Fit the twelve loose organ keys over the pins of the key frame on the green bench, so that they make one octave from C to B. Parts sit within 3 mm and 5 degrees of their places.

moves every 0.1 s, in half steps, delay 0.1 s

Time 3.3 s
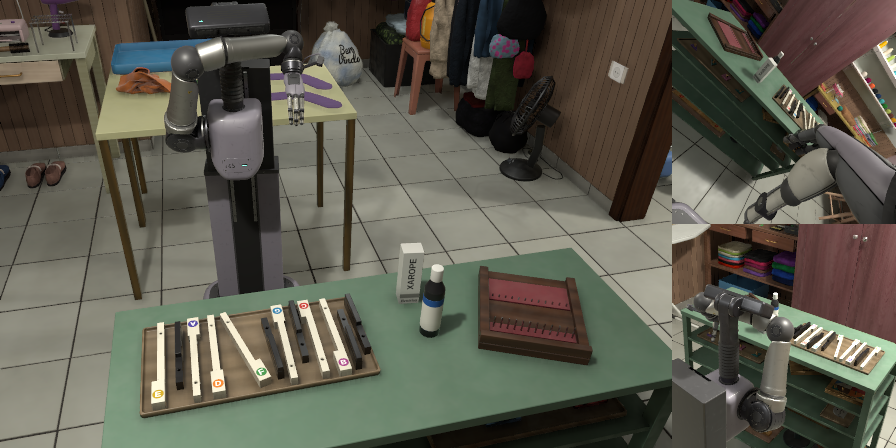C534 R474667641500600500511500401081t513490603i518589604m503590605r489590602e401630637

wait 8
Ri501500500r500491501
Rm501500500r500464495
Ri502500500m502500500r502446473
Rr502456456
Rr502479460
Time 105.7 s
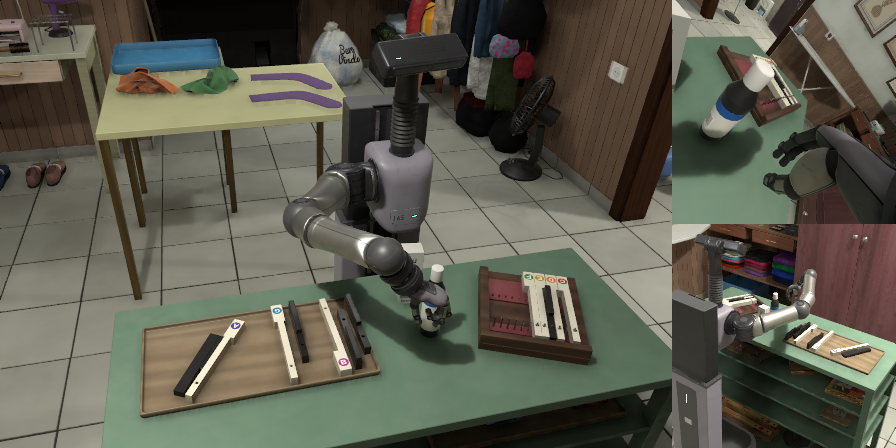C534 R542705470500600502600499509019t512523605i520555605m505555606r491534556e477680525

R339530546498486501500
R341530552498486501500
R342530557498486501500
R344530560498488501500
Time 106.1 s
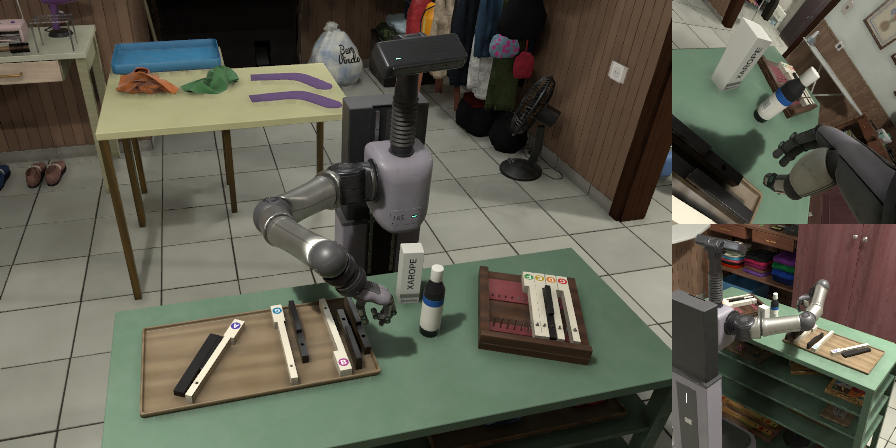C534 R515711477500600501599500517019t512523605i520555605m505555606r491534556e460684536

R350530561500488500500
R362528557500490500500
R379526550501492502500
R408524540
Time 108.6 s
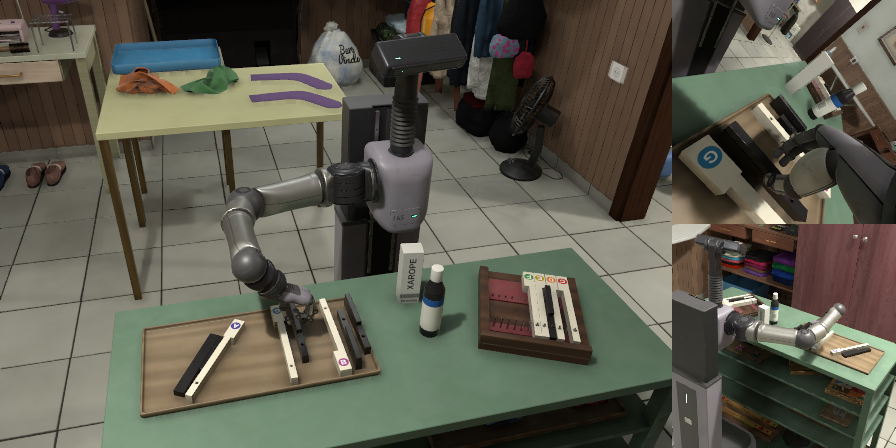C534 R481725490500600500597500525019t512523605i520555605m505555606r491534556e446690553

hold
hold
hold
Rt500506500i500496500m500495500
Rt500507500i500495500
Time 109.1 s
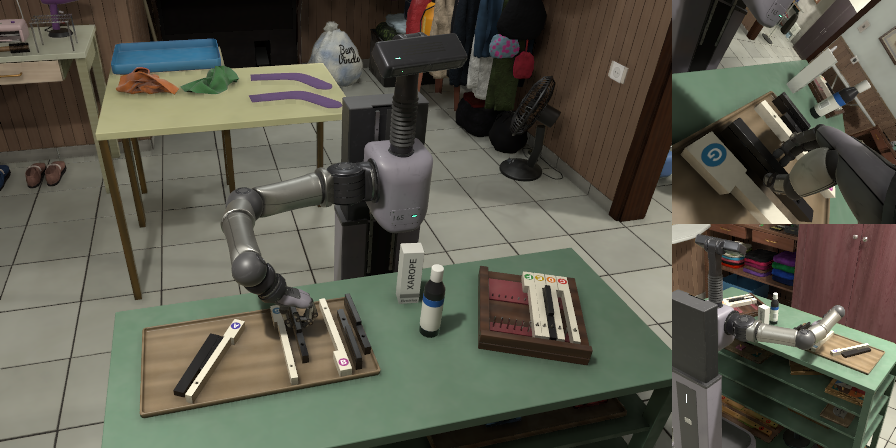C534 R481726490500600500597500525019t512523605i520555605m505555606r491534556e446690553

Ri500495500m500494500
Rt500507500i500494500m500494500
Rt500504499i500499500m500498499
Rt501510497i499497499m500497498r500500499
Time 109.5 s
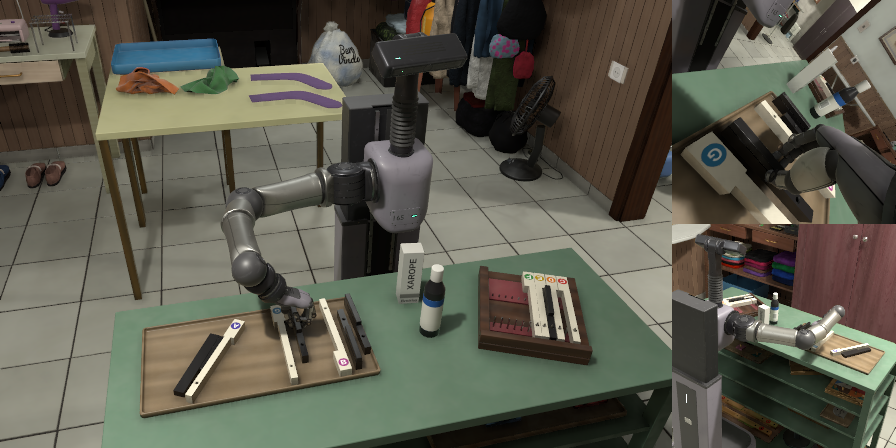C534 R481726490500600500597500525010t512528606i520550606m505550607r491534556e446690553

Rt502516494i498494497m500494496r500500497
Rt502518493i498492497m500492496
R503496500
R503486500t501516494r500500498
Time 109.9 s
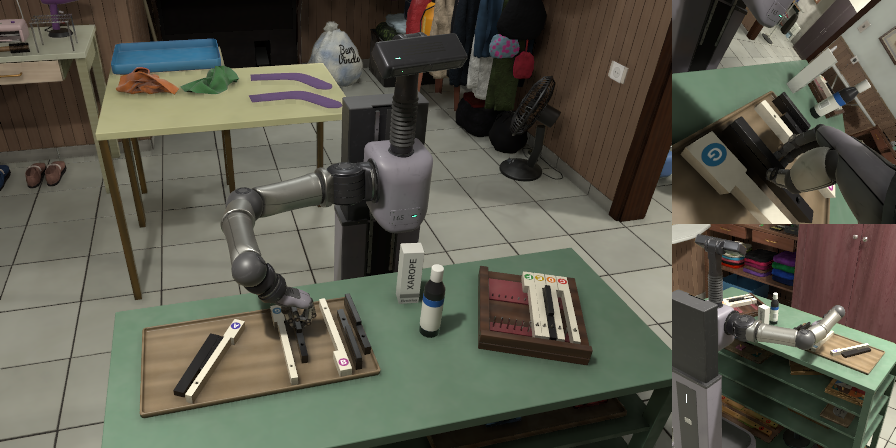C534 R481727490500600500597500525008t513530605i520551606m505550606r491534553e446690553

R501472502r500500498
R501452502r500500498
R501434502r500500498
R503428500
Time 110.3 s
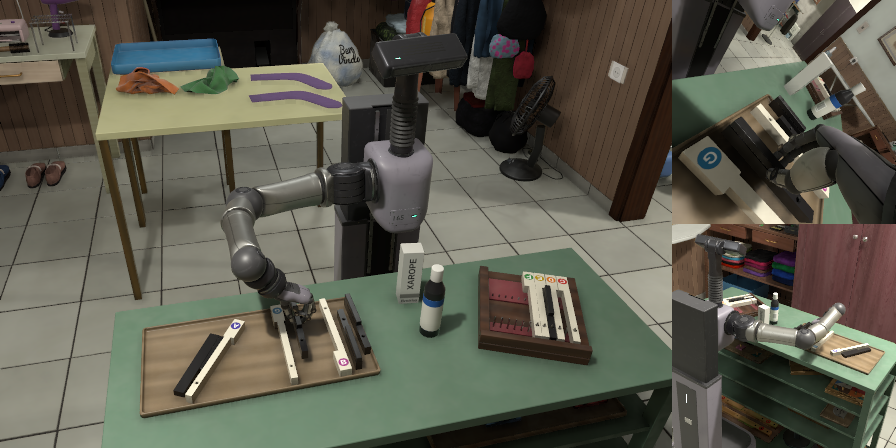C534 R481720490500600500597500525008t513530605i520551606m505550606r491534551e446689553

R501434502r500501498
R501454502
hold
R501488502r500501498
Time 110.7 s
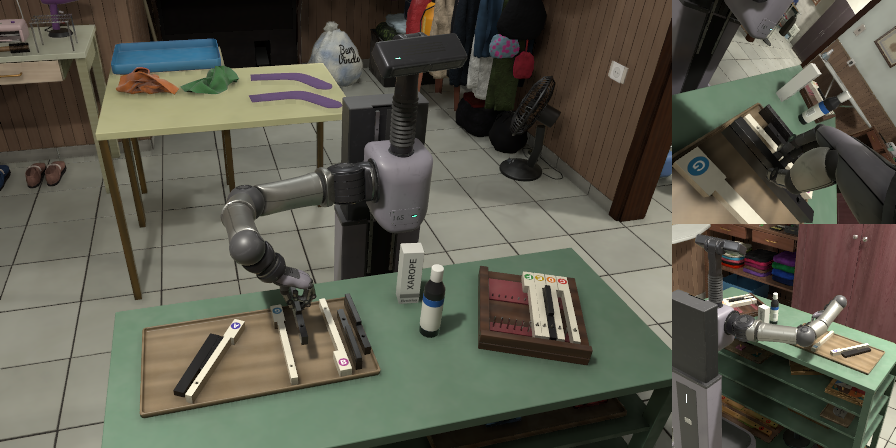C534 R481712490500600500597500525008t513530605i520551606m505550606r491535549e447687551

Re500506497
hold
hold
hold
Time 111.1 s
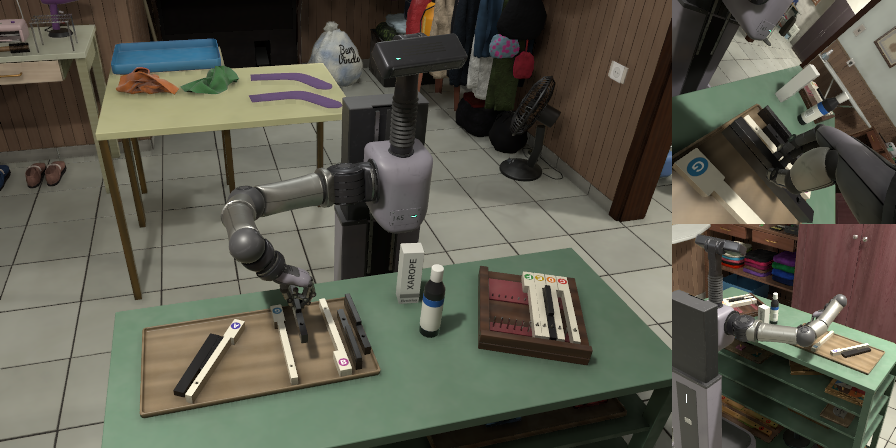C534 R481712490500600500597500525008t513530605i520551606m505550606r491535547e447687551

hold
hold
R513486501
R526472502
R553450502500502500500
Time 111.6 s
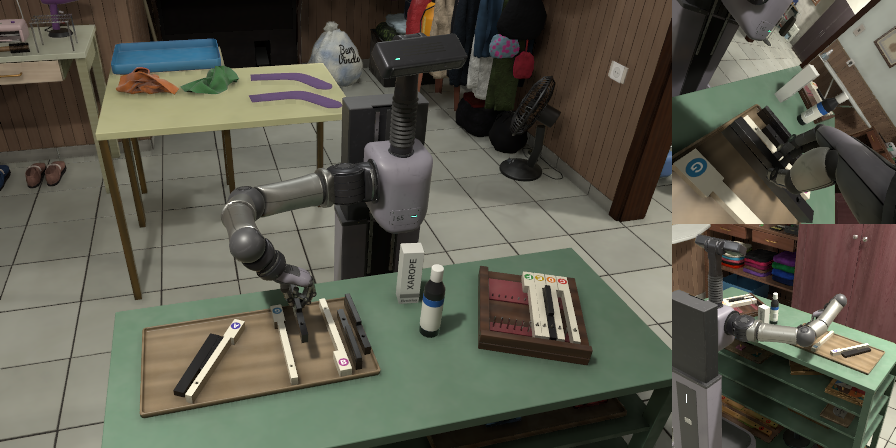C534 R482710490500600500597500525008t513530605i520551606m505550606r491535547e448687551

R580432503500504500500
R609418502502506499500
R630408505503508500500
R644404504503510500500e548464447
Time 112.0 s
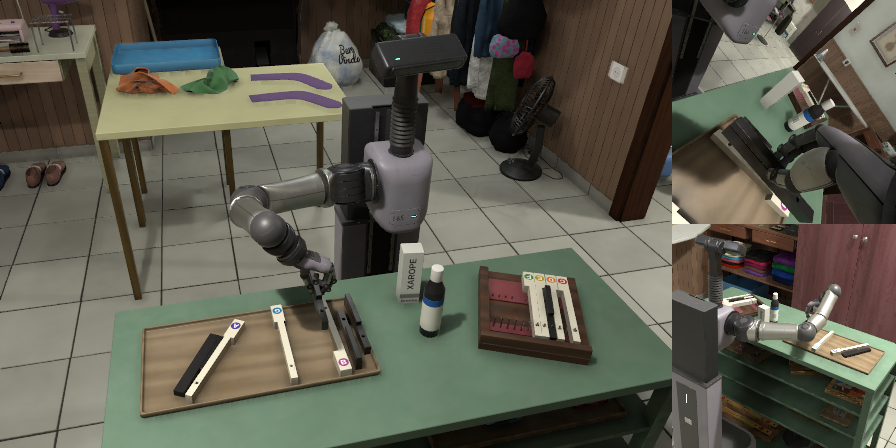C534 R497699491500600501597499523008t513530605i520551606m505550606r491535547e452683546

R651404507503512500500
R655408506502512499500
R658412507503514498500
R662418509503514498500
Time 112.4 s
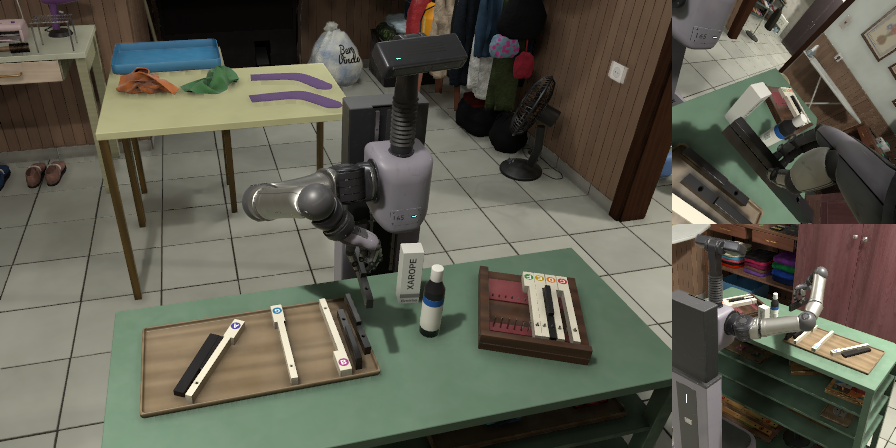C534 R521684491500600502599499516008t513530605i520551606m505550606r491535547e462675536

R666428511503516498500e591448452
R672446512502516499500e596454455
R676462514502518499500e601458459
R677486513503518498500e601464466
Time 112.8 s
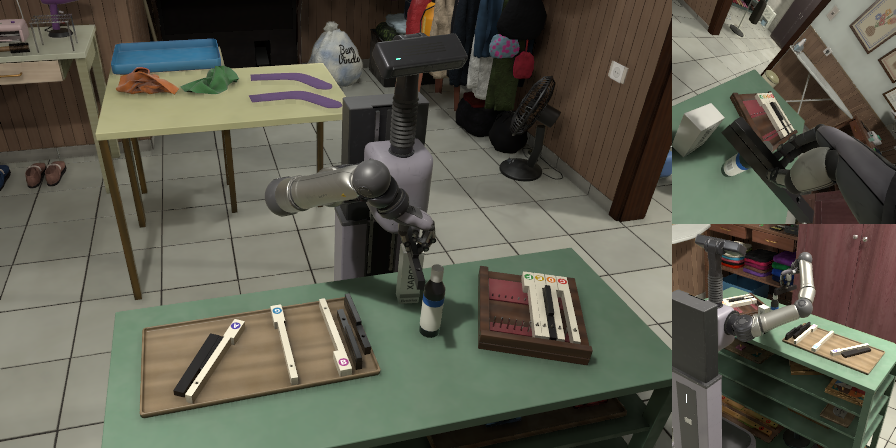C534 R549674493501600504600499507008t513530605i520551606m505550606r491535547e477667529

R677508516503518498500e601472471
R674532515503518498500e601484474
R671550515503516498500e602496475
R666566514503516498500e603506477
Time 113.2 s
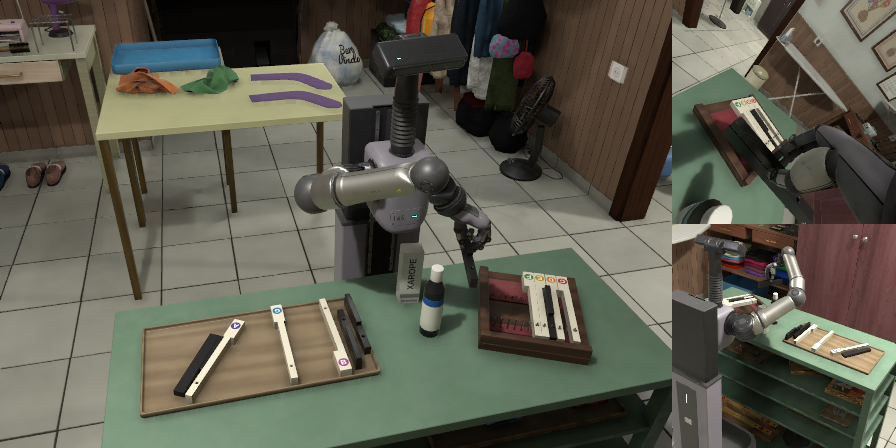C534 R577677495502600506600498497008t513530605i520551606m505550606r491535547e494664524

R663578513502514499500e607512482
R659586511502514499500e613518487
R656592511500514497500e615524493
R652594511500514497500e619532500
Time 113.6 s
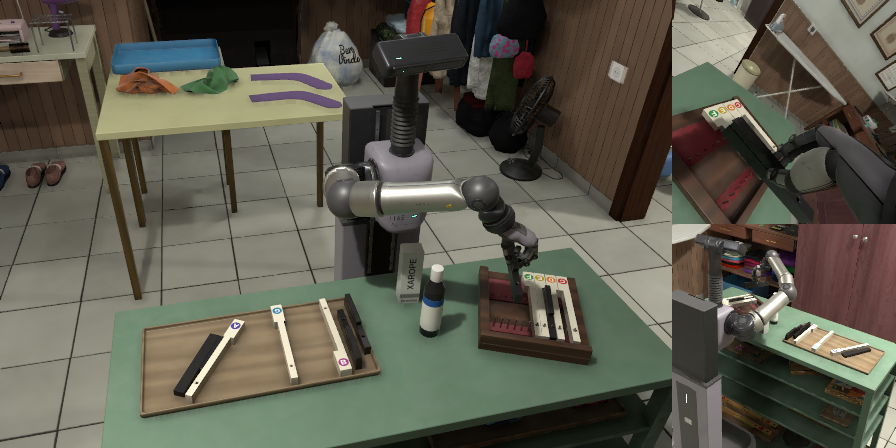C534 R603690497503600508599498489008t513530605i520551606m505550606r491535547e512666522

R646594510500512497500
R633590509502510499500
R618582508
R587566505499504498500
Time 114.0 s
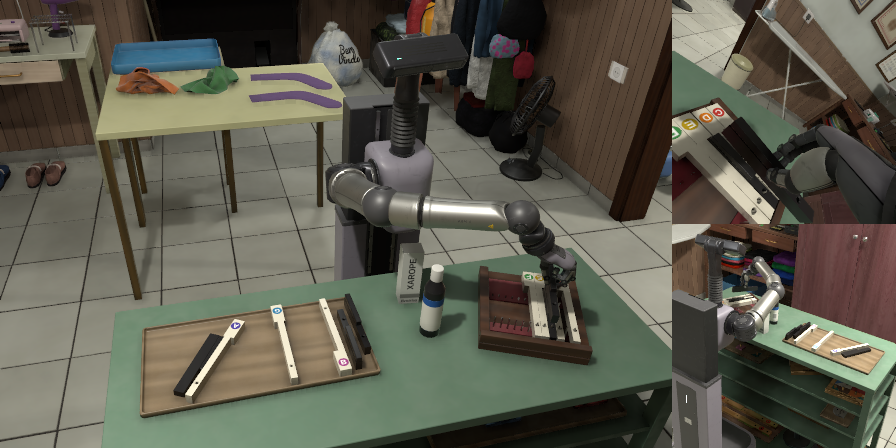C534 R625704499504600509599498483008t513530605i520551606m505550606r491535547e532672524

R558548503
R530528501
hold
hold
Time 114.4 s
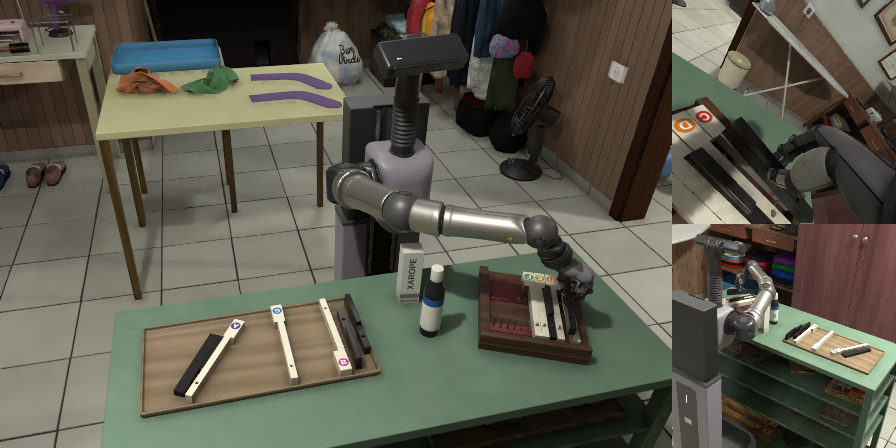C534 R633711499504600509598497482008t513530605i520551606m505550606r491535547e540675527

hold
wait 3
R498498504
R497498502
R497498502
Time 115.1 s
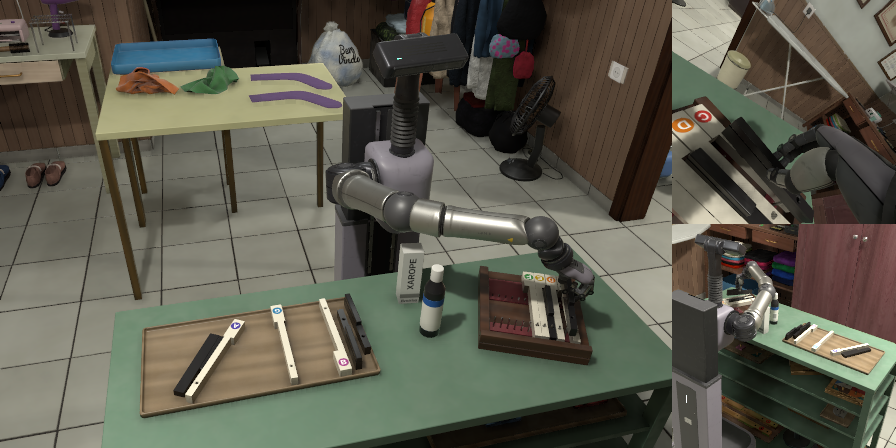C534 R633711499504600508598497483008t513530605i520551606m505550606r491535547e539675527

hold
hold
Rt500515494i499492497m499491496r500501500
hold
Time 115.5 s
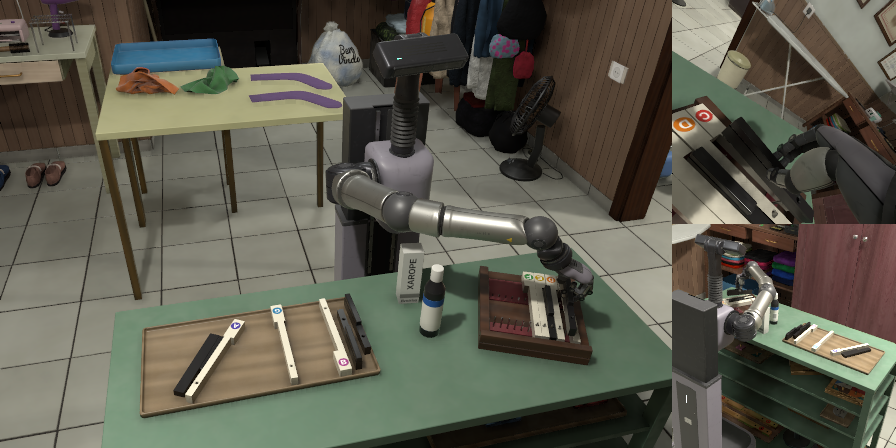C534 R632711499504600508598497482008t512530605i520551606m505550606r491536547e539675526

hold
R500502503
R501508504
R501512504
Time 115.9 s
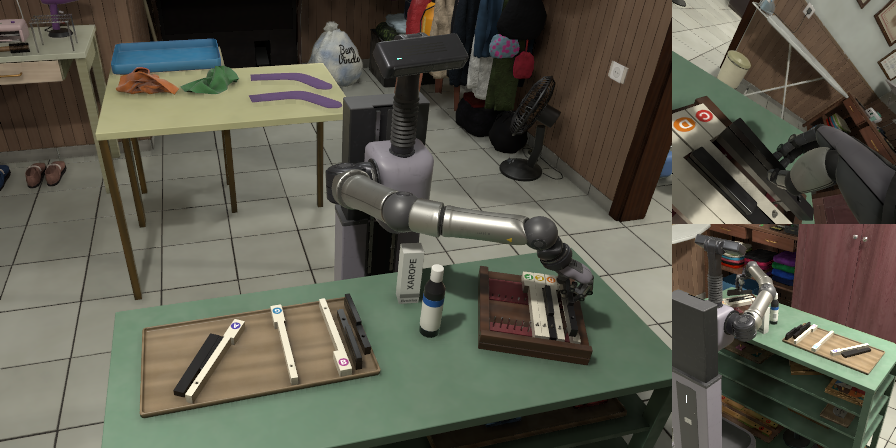C534 R632712499504600508598497482008t512530605i520550605m505550606r491536547e539675526

R501514504
R500514503
R500514503
R500514503
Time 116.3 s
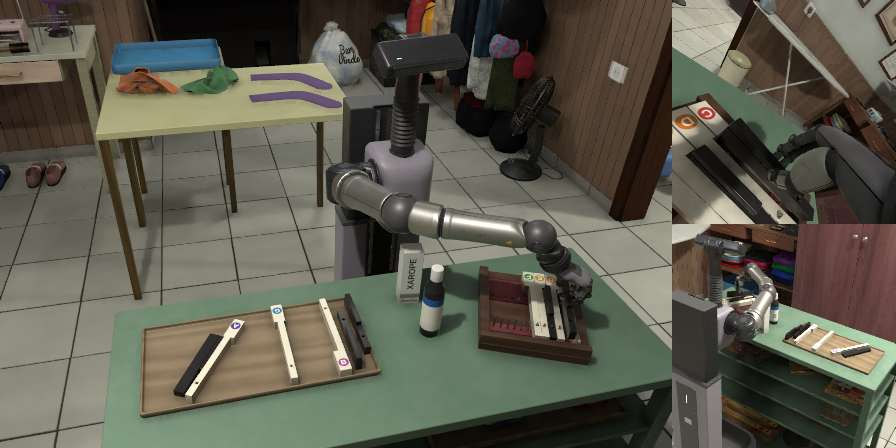C534 R632714499504600508598497482008t512530605i520550605m505550605r491536547e539676526

R500512503
R500512503
R498512501
R498514501
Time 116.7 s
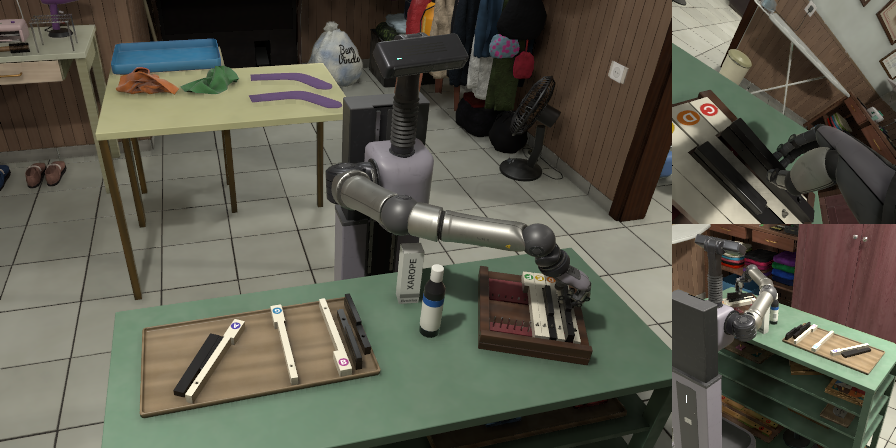C534 R632716499505600508598497482008t512529605i520550605m505550605r491536547e538677525

R500514503498500501500t502516494m500492496
R501514504496500501500
R499514506494500502500
R499512506491500501500e495502496
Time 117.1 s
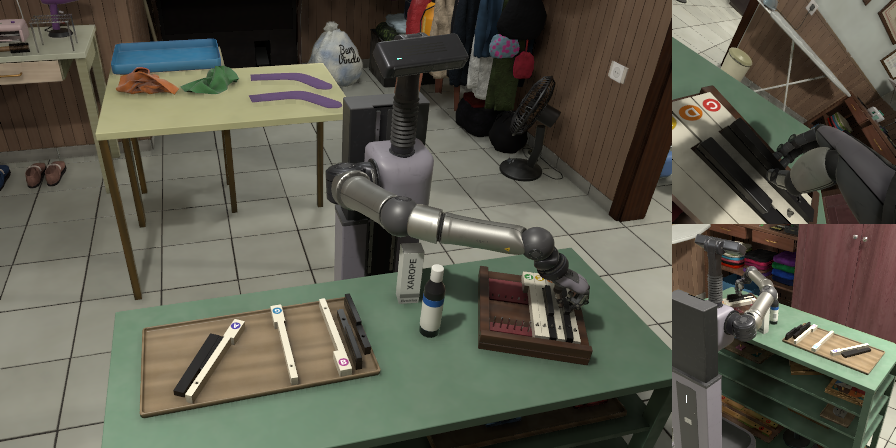C534 R632719500504600507598497483008t512530605i520550605m505550605r491536547e538678525

R499512506490500502500
R500512507490500502500
R502508506491500501500
R501504504
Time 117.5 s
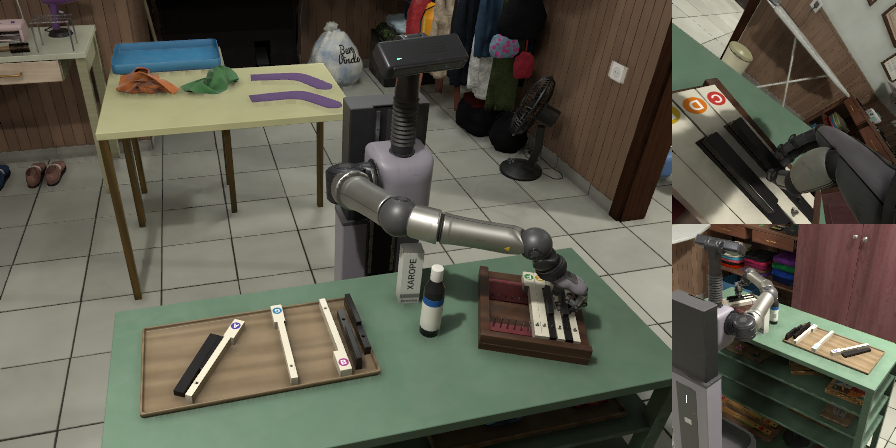C534 R632721500503600501598497483008t512530605i520550605m505550605r491536547e537677525

hold
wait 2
R500500503t501509497i500496499m500495498
R501498502t500501500i500499500m500499500
R501484502t500499500i500501500m500501500
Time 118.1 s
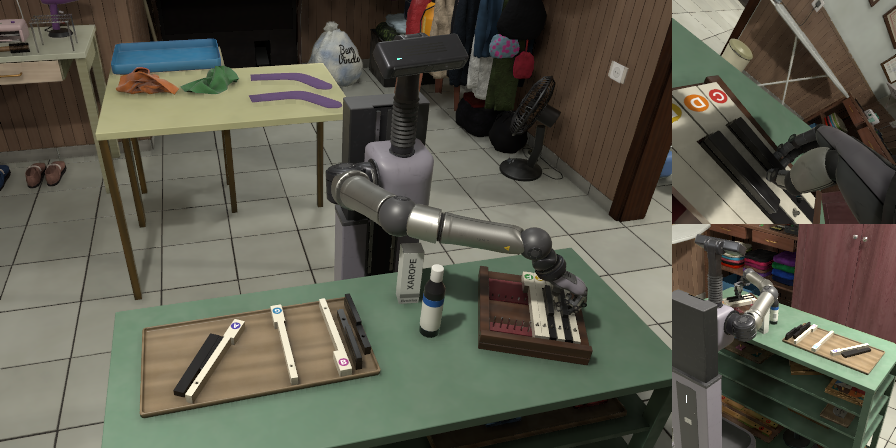C534 R632722500503600500598497483008t512529605i520550605m505550605r491536547e537677525

R498464501t500498500i499503500m500503500
R482440495t500497500i500504500m500504500
R460426484t500495500i500505500m500505500r500499502
R424426465500498500500i500502500m500503500r500499504e437472483
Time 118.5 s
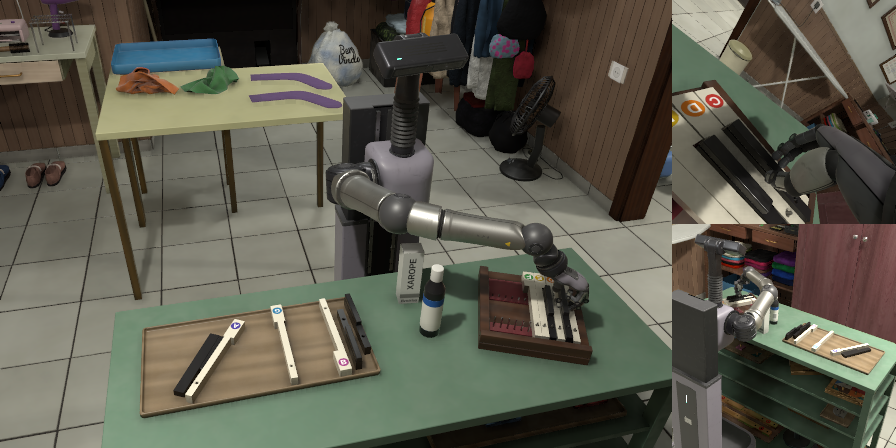C534 R631716500503600500598497483015t512526605i520554605m505553606r491536547e535674525

R391436449500494500500t500498500i500501500r500499504e411482474
R368448436501492502500r500499505e394494474
R355456433500490503500r500499504
R352464430500488503500r500499504
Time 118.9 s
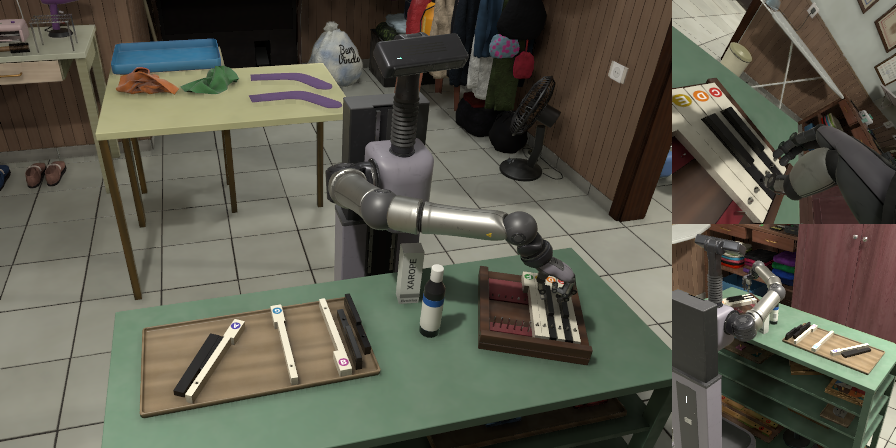C534 R614706491503600500599497485020t512523605i520555605m505556606r491535552e520671521

R350468432498486501500
R347474431500486500500e405516493
R345480435501486502500e413518497
R342488442501484502500e416520502
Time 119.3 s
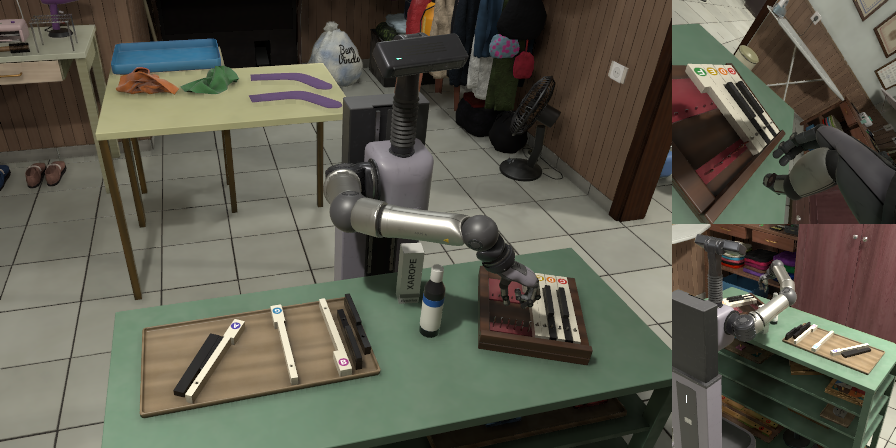C534 R590701479502600500600498493020t512523605i520555605m505556606r491534555e504673519

R340494448500484503500e418516508
R336504461500484503500e416522509
R334510472500484503500
R333516485500484503500
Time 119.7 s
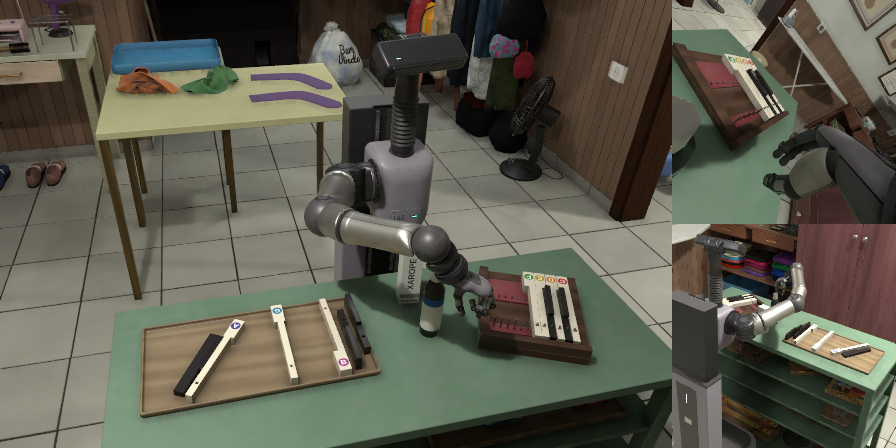C534 R564701471502600500600498501020t512523605i520555605m505556606r491534555e490676521

R334522496500484503500
R336526509501486502500
R336528517501486502500
R337530526500486500500e409530548
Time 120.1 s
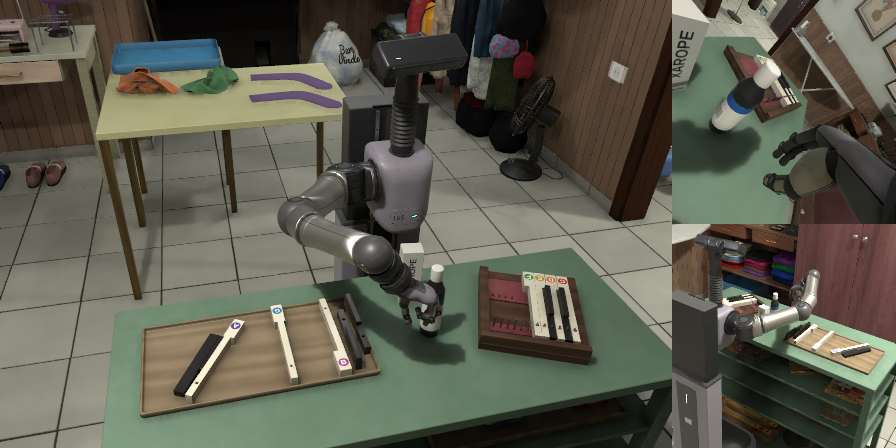C534 R536704469501600500600499510020t512523605i520555605m505556606r491534555e475679526

R338532530498486501500e415530552
R339532534500486503500e423530554
R338532537500488503500
R339532539500488503500
